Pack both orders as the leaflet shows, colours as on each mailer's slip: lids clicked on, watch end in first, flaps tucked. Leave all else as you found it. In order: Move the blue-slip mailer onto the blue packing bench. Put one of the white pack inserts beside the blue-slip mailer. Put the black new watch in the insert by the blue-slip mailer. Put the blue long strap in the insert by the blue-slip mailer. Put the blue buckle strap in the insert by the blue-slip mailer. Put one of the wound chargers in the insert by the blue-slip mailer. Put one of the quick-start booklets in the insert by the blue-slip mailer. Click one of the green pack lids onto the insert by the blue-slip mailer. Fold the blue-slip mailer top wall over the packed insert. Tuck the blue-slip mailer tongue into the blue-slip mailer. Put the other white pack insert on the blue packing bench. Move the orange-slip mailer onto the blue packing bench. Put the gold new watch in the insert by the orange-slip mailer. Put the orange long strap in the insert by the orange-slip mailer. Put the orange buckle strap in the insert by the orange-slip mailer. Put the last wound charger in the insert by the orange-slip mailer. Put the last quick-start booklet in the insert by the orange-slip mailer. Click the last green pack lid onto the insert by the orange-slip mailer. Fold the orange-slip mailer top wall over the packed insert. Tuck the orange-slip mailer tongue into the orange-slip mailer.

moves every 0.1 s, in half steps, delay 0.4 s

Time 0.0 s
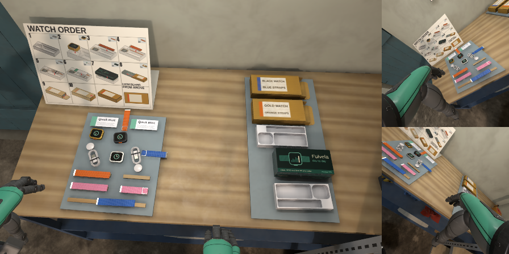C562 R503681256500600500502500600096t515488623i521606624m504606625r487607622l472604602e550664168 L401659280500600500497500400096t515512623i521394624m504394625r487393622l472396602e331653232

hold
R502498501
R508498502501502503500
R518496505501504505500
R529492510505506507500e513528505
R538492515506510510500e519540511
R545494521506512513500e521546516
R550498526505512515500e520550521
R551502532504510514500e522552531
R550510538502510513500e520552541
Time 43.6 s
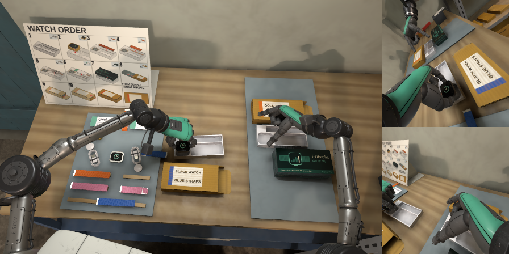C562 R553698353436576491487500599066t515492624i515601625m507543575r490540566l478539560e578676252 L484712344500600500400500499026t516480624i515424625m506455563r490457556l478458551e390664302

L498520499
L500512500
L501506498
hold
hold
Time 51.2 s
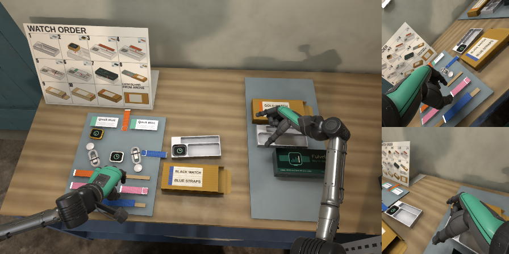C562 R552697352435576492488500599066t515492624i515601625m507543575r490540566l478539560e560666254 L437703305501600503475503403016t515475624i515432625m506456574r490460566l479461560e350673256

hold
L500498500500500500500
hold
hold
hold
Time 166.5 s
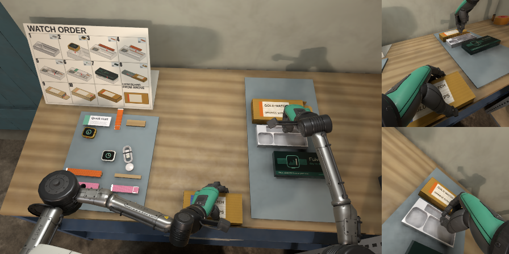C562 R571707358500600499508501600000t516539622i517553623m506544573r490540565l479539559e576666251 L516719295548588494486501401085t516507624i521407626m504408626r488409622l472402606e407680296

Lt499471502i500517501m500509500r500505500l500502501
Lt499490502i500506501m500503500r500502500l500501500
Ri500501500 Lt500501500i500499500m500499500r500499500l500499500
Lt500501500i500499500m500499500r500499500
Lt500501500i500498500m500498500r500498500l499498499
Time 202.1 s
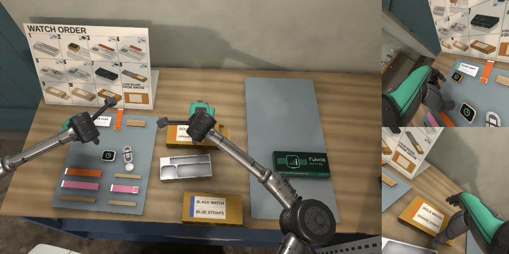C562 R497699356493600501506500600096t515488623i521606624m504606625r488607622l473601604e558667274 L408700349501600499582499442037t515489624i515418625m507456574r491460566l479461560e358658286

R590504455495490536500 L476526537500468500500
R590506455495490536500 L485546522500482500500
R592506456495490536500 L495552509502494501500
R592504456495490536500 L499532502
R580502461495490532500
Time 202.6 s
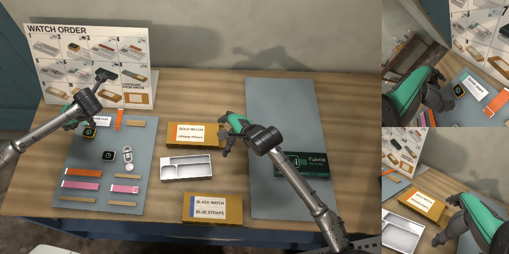C562 R520698344462593499496500600096t515488623i521606624m504606625r488607622l473601604e577667249 L400702361500600499596500473037t515489624i515418625m507456574r491460566l479461560e367652291

R548502477496494519500
hold
R500500500499500502500 L497500501
hold
R500500500
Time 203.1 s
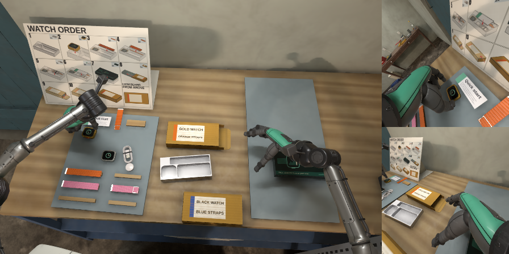C562 R542698333437577492488500599096t515488623i521606624m504606625r488607622l473601604e583665230 L399710363500600500598500478037t515489624i515418625m507456574r491460566l479461560e370656293

L501498498
hold
hold
L499498497
hold
hold
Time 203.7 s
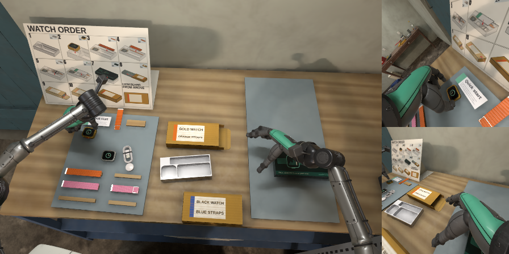C562 R542698332436576492487500599096t515488623i521606624m504606625r488607622l473601604e583665229 L399710363500600500598500478037t515489624i515418625m507456574r491460566l479461560e370656293

hold
Rt500504501i500497501m500496500r500496500l499500500 L501524498498498499500
Rt500508502i500498500m500499500r500495500 L500544496
Rt500512503i500496501m500498500 L499542497
Rt500501500m500498500 L498524499
L501518498
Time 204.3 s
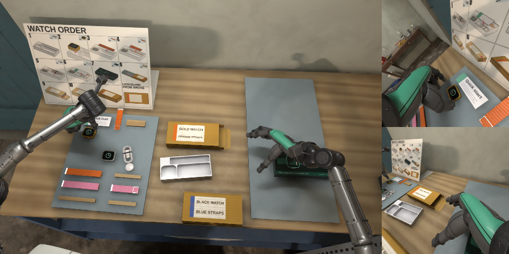C562 R542698332436576491487500599096t515488623i521606624m504606625r488607622l473601604e583665229 L399710363500600500598500478037t515489624i515418625m507456574r491460566l479461560e369656293

Rt500495499 L501516498
L500510500
hold
hold
hold
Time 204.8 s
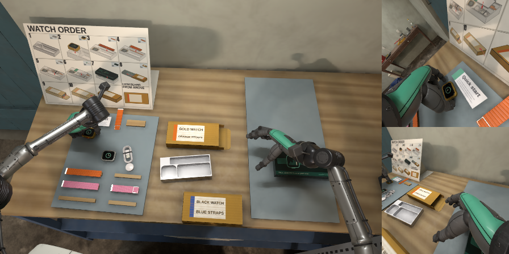C562 R542698332436576491487500599093t515494625i521601625m504602625r488602622l472599605e583665229 L399719362500600499598500479037t515489624i515418625m507456574r491460566l479461560e370660293

hold
Lt500497500i500503500
Lt500495500i500505500
Li500505500
Lt500496500i500505500
Lt500496500i500505500
Lt500496500i500502500
Lt500497500i500504500
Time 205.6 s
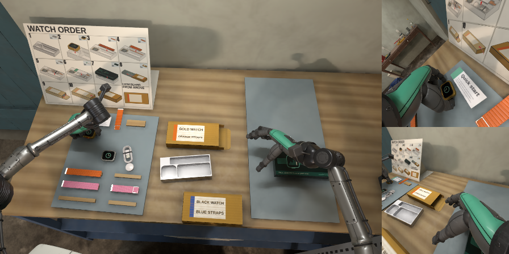C562 R542698332436576491487500599095t515492624i521601625m504602625r488602622l472599605e583665229 L399720362500600499598500479033t515487624i515421625m507456574r491460566l479461560e370661293

Lt500492499i501509499m500500498r499500497l500500498
Lt501486497i502515497m500500497
Lm500500497r500500497l501500497
L500498500t501484497i502516497m500500497r500500497
L500486500i501515497m500500497l501499497
L501470498499502502500m500500497r500500497
L507454495499508502500m500500497r500500497l500500498e497474498
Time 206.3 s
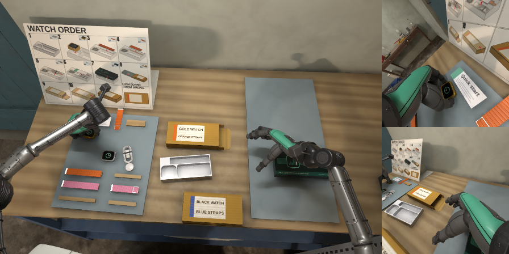C562 R542698332436576491487500599095t515492624i521601625m504602625r488602622l472599605e583665229 L399720362500600499598500479027t515483624i515426626m507456572r490460564l479461558e370661293

L514446492500516500500m500500497l500500498e490468494
L524460486500526500500m500500497r500499497l500500498
L532480484500534500500
L533492482498536499500m500499498l500499498
L533496482498538499500
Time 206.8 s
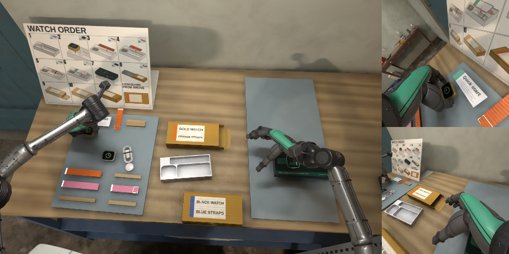C562 R542698332436576491487500599095t515492624i521601625m504602625r488602622l472599605e583665229 L400714362499600499597500476027t515483624i515426625m507456567r490460560l479460554e369658293

L533498482500538500500m500499498r499499499
L534500480501538498500
L536500481501536498500
L533500482500536500500r500498499l500499500e487490490
L533500482500538500500
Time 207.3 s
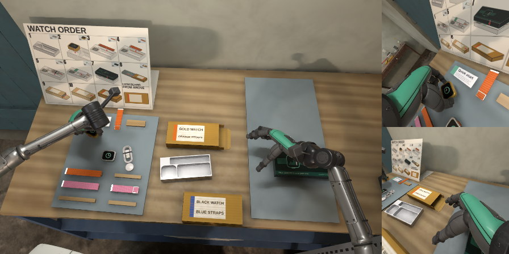C562 R542698332436576491487500599095t515492624i521601625m504602625r488602622l472599605e583665229 L408709358499600498586500449027t515483624i515426625m507455564r490459557l478459551e365655290

L533498482500538500500
L534500480498538499500
L534498480498538499500
L533498482501536498500
L533498482501536498500
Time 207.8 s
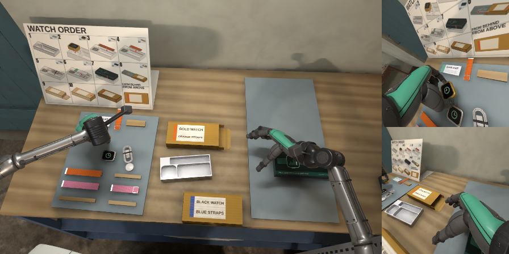C562 R542698332436576492487500599095t515492624i521601625m504602625r488602622l472599605e583665229 L417709353499600499563500422027t515483624i515426625m507455562r490457556l478458551e361654288

L533500482500538500500
L533500482500538500500e494494494
L533500482499536497500
L533498482499536497500
L534500480500538500500
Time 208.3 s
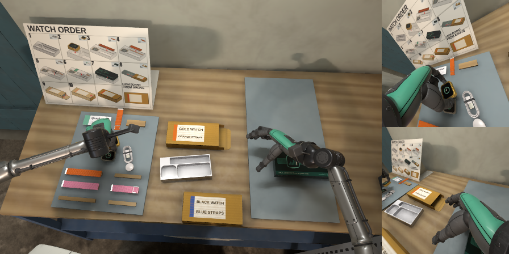C562 R542698332436576491487500599095t515492624i521601625m504602625r488602622l472599605e583665229 L426709348499600499532500405027t515483624i515426625m507455562r490457556l478458551e358654286

L534498480500538500500
L534498480501538498500
L533498482501536498500
L533498482500536500500
L533500482498538499500e502496501
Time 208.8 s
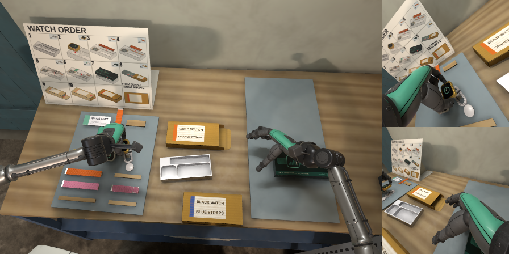C562 R542698332436576491487500599095t515492624i521601625m504602625r488602622l472599605e583664229 L435709343499600499497499400027t515483624i515426625m507455562r490457556l478458551e357654285

L533500482498538499500
L533498482501538498500
L533498482501538498500
L533498482501536498500
L536498481500536500500
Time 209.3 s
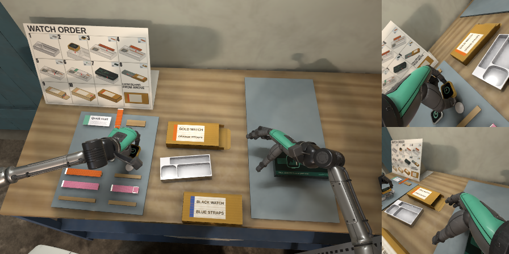C562 R542698332436576491487500599095t515492624i521601625m504602625r488602622l472599605e583665229 L445709338499600500463499407027t515483624i515426625m507455562r490457556l478458551e356655285

L536500481498536499500
L533500482498538499500
L533498482501538498500e513500510
L533498482501536498500
L533500482500536500500
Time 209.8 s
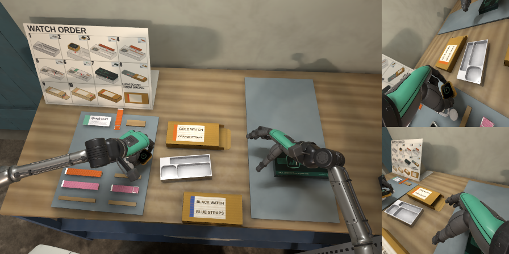C562 R542698332436576491487500599095t515492624i521601625m504602625r488602622l472599605e583665229 L454708333499600501433500426027t515483624i515426625m507455562r490457556l478458551e358655286

L533498482500538500500
L533498482498538499500
L533502482498536499500
L533504482501536498500
L531510483501534498500
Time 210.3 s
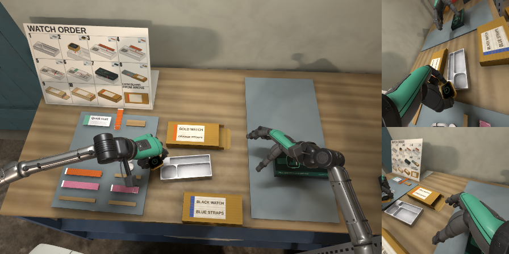C562 R542698332436576491487500599095t515492624i521601625m504602625r488602622l472599605e583665229 L463709329499600501411500454027t515483624i515426625m507455562r490457556l478458551e363657289

L524516486500528500500e522510510
L514514492500516500500
hold
hold
hold
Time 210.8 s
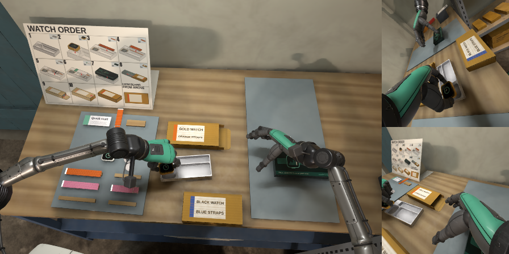C562 R542698332436576491487500599095t515492624i521601625m504602625r488602622l472599605e583665229 L472710324500600501401500486027t515483624i515426625m507455562r490457556l478458551e370661293

hold
hold
hold
L498498499
hold
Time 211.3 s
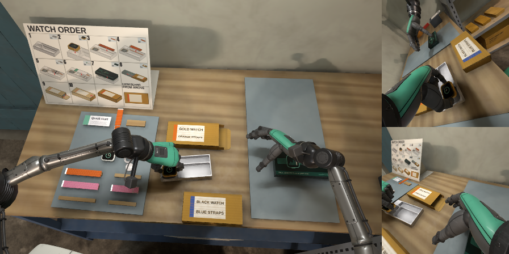C562 R542698332436576491487500599095t515492624i521601625m504602625r488602622l472599605e583665229 L474712323500600501400500493027t515483624i515426625m507455562r490457556l478458551e372661294

hold
L500500500
L499502502
L496514502501502498500
L494524506500502496500
L495524504
L499520502501500498500
L500510500
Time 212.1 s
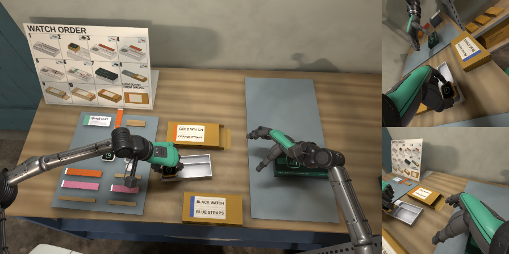C562 R542698332436576491487500599095t515492624i521601625m504602625r488602622l472599605e583665229 L474712323500600501400500493027t515483624i515426625m507455562r490457556l478458551e371661294

hold
hold
L496500500
L494500499
hold
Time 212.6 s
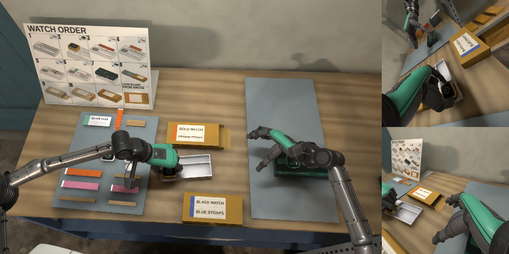C562 R542698332436576491487500599095t515492624i521601625m504602625r488602622l472599605e583665229 L473717324502600501400502494027t515483624i515426625m507455562r490457556l478458551e370665293

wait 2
Lt500492499i501508499
Lt500499500i500501500
Lt500501500i500499500
Lt500502500i500499500
Lt500502500i500498500
Lt500503500i500497500
Lt500504500i500495500m500501504r500502503l501502502
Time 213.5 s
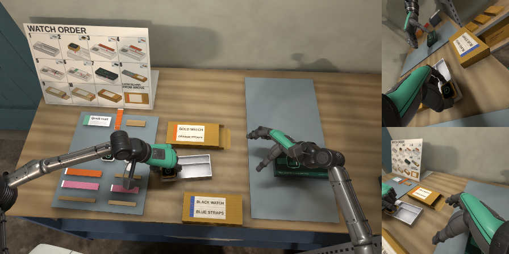C562 R542698332436576491487500599095t515492624i521601625m504602625r488602622l472599605e583665229 L472717324502600501400502494028t515483624i515425626m507455562r490457556l478458551e370665293

Lt500502500m500501506r500503504l500501503
Lm500500506r500502507l501502506
Lm500500506l500501504
L498492499m500500505r500501503
L498480499m500501505r500500502l500500502
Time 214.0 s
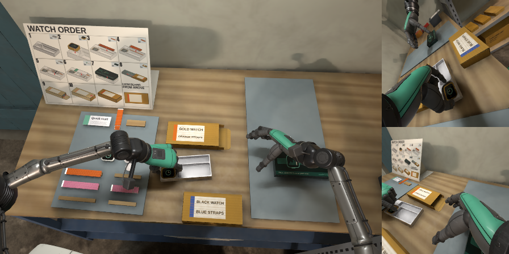C562 R542698332436576491487500599095t515492624i521601625m504602625r488602622l472599605e583665229 L472717324502600501400502494034t515487624i515421626m507455563r490457557l478459552e370665293

L493464500500496500500r500500502
L481450501500490500500r500500502
L463454500500480500500l501500501e463468481
L447472500500470500500r500500501
L437490501499466502500
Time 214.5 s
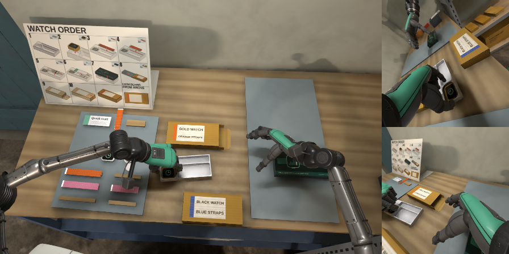C562 R542698332436576491487500599095t515492624i521601625m504602625r488602622l472599605e583665229 L472715324502600501400502494036t515488624i515419626m507456573r490460564l478461557e369664293

L436498500497464501500l500500501
L436500500498464499500
L436500500500464500500
L435500502499464502500
L436500500499464502500
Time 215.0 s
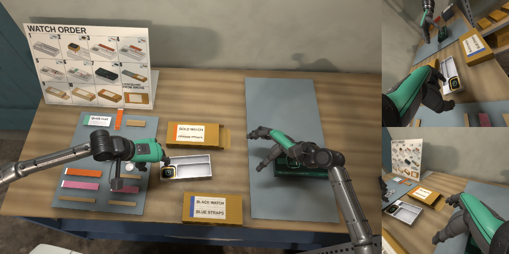C562 R542698332436576491487500599095t515492624i521601625m504602625r488602622l472599605e583665229 L461707324502600502404502473035t515488624i515419626m507456574r490460566l479461559e359658287

L436500500499464502500e461490455
L436498500499464502500e463494456
L435498502500464500500e469500457
L435502502499464502500e469506457
L435496502500464500500e473500455
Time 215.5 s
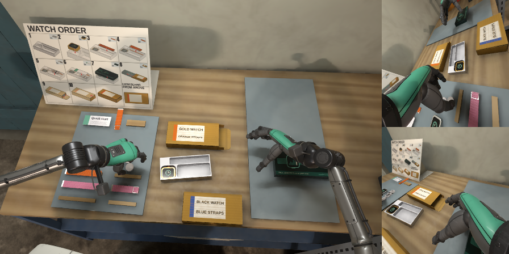C562 R542698332436576491487500599095t515492624i521601625m504602625r488602622l472599605e583665229 L444707324502600502418502442035t515488624i515419626m507456574r490460566l479461560e346658276

L436500500499464502500
L436500500499464502500
L436500500500462500500
L436502500500464500500
L435500502499464502500
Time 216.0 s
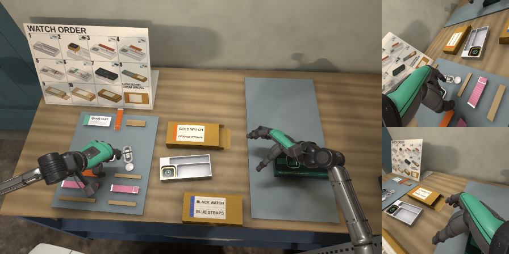C562 R542698332436576492487500599095t515492624i521601625m504602625r488602622l472599605e583665229 L426706325501600502443502418035t515488624i515419626m507456574r490460566l479461560e337658263

L440508500499466502500
L449520501500470500500
L465522501500480500500
L484512500
L496504500499498502500
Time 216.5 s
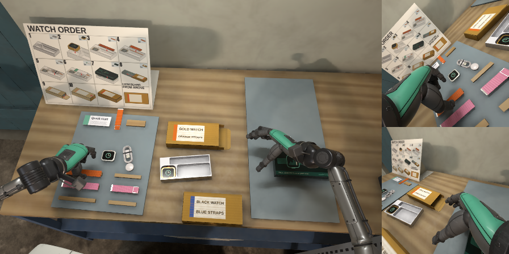C562 R542698332436576491487500599095t515492624i521601625m504602625r488602622l472599605e583665229 L408707325501600502474502403035t515488624i515419626m507456574r490460566l479461560e331659252

hold
hold
L501506498t500494500i500506500
L502514497t500489500i500511500
L502518497t500488500i500511500
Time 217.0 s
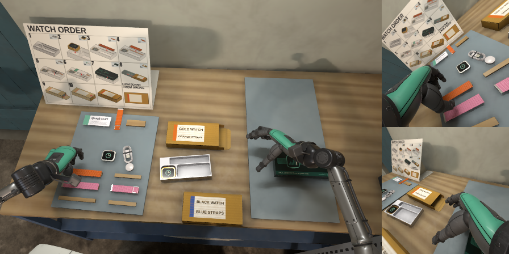C562 R542698332436576491487500599095t515492624i521601625m504602625r488602622l472599605e583665229 L400710325500600502489502401035t515488624i515419626m507456574r490460566l479461560e330660248

L500518496t500496500i501504500
L500518496t500501500i500502500
L500518496t500498500i500502500
L501518498t500496499i500507499m500500499r500500499l500500499
L501520498t500499500i500501500m499500500r500499500l500501500
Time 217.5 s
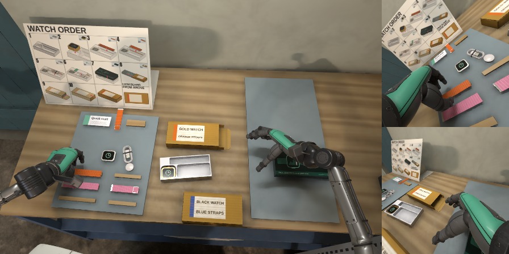C562 R542698332436576491487500599095t515492624i521601625m504602625r488602622l472599605e583665229 L400713325500600501489501401021t515479624i515428626m507456574r490460566l479461560e330661248

L500520500t500498500i500502500r500499500
L500518500i500498500r500500501
L500512500t500499500l501500500
hold
hold
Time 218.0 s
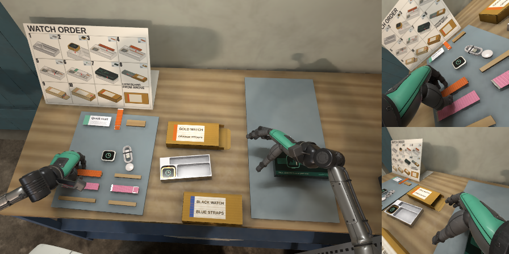C562 R542698332436576491487500599095t515492624i521601625m504602625r488602622l472599605e583665229 L401718324500600502489502401015t515476624i515434625m506456574r490460566l478461559e330662248

hold
Lt500496500i499504500
hold
Li500504500
Lt500495500i500505500
Li500505500
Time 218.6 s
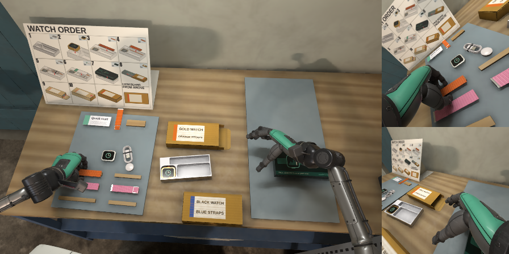C562 R542698332436576492487500599095t515492624i521601625m504602625r488602622l472599605e583665229 L401720324500600501489501401016t515475624i515432625m506456574r490460566l479461560e330662248

Lt500494500i500505500
Lt500493500i500501500
hold
Lt500491499
Lt500490499
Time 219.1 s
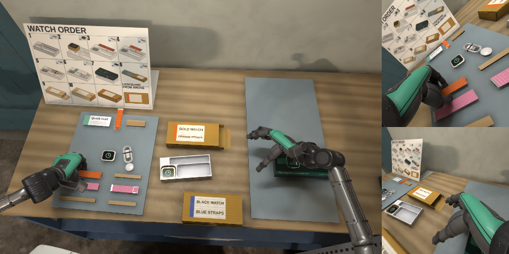C562 R542698332436576492487500599095t515492624i521601625m504602625r488602622l472599605e583665229 L401720324500600501489501401011t515474625i515438626m506456574r490460566l479461560e330662248

Lt501493498i501504499
Lt501489497i501508498m500500499r500500498l500499499
L499506502502498501500t502485495i502512496m500500497r500500497l500500497
Lt502483496i502513496r500500497
L499500502m500500497r500500497l501500497
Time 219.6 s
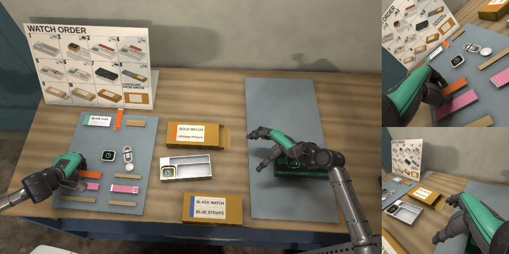C562 R542698332436576492487500599095t515492624i521601625m504602625r488602622l472599605e583665229 L401720324500600501489501401010t514472626i515438626m506456574r490460566l479461560e330662248

L499490502m500500497r500500497
L503470502m500500497r500500497l501499498
L511446502t501486496m500500497r500500497l500500498
L536444502e514478536
L572466507500496500500m500500497r500499497l500500498e531480575
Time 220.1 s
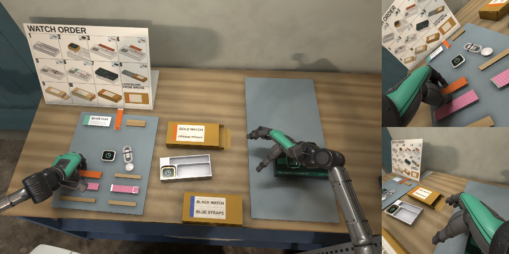C562 R542698332436576492487500599095t515492624i521601625m504602625r488602622l472599605e583665229 L401720324500600501490501401008t515470625i516439626m506456571r490460563l479461556e330662248

L599486513499494502500e547486603
L609498514499494502500m500500497r500499498l500499498e564490613
L611498515500494500500e576490608
L610500513500494500500m500500497r499499499l500499499e582492598
L610498513500494500500e593492588
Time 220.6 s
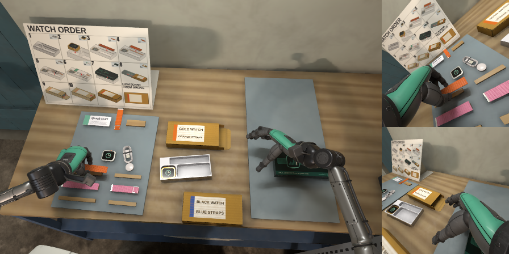C562 R542697332436576492487500599095t515492624i521601625m504602625r488602622l472599605e583665229 L412710325500600502492502400008t515470625i516439626m506456567r490459558l479461553e333659256

L610500513e597496576
L610500513501496498500t502486496m500499500r500499499l500499499e601498565
L609500514503494499500e609498555
L609498514502494501500e612498546
L610498513500494500500e614502535
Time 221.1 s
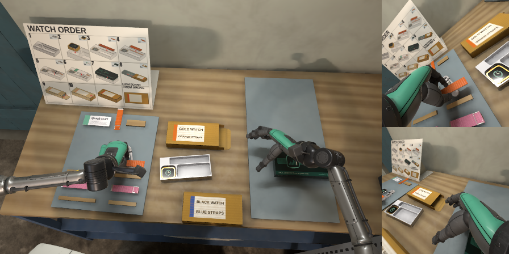C562 R542698332436576492487500599095t515492624i521601625m504602625r488602622l472599605e583665229 L442709329499600501497501400008t515470625i516439626m506456563r490458557l478459551e355656284

L609500512501494498500e611504524
L606500512503494499500e609504514
L588510511e591508506
L562526508501498498500e564514500
L535528504
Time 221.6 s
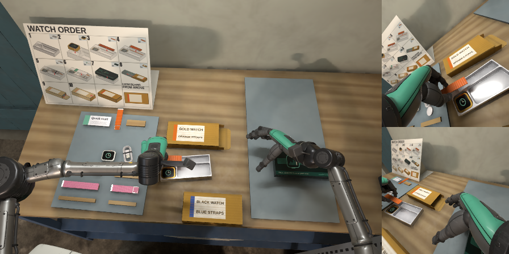C562 R542698332436576491487500599095t515492624i521601625m504602625r488602622l472599605e583665229 L471710333499600501503501400008t515470625i516439626m506455563r490457556l478458551e385656298

hold
L500504500
hold
hold
L501504503500498496500
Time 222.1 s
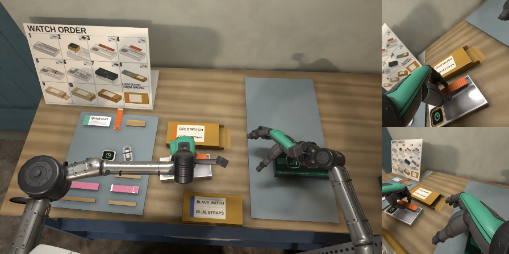C562 R542698332436576491487500599095t515492624i521601625m504602625r488602622l472599605e583665229 L490714335499600501506501400008t515470625i516439626m506455563r490457556l478458551e406658299

L501508503500496493500
L499510502
L499508502
L500506500
hold
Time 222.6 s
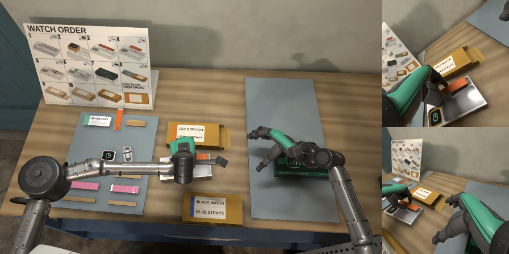C562 R542698332436576491487500599095t515492624i521601625m504602625r488602622l472599605e583665229 L490715335501600501507501400008t515470625i516439626m506455563r490457556l478458551e406659299

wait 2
Lt501493498i501507498
Lt501500500i500501500
Lt500501500i500499500
Lt500501500i500498500
Lt500502500i500498500
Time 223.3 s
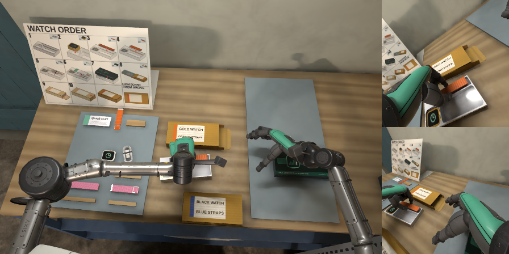C562 R542698332436576491487500599095t515492624i521601625m504602625r488602622l472599605e583665229 L490717335502600501507501400008t515470625i516439626m506455563r490457556l478458551e406660299

Lt500502500i500498500
Lt500506499i500494499m500502503r500500503l500501503
Lt500504499i499495499m500501503r500501504
Lt500502499m500501507r500502507l501502506
Lm500501507l500501504
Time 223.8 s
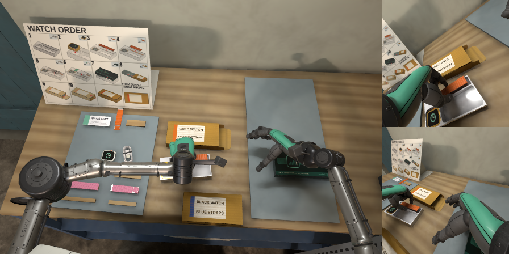C562 R542698332436576491487500599095t515492624i521601625m504602625r488602622l472599605e583665229 L490717335502600501507501400012t515473625i516436626m506455563r490457556l478458551e406660299

L500492500m500500505r500500503l500500503
L500480500m500500504r500500502l500500502
L494464503500504500500i500501500r500500502
L484450507500512500500
L470452513500520500500m500499501r500500502l501500501
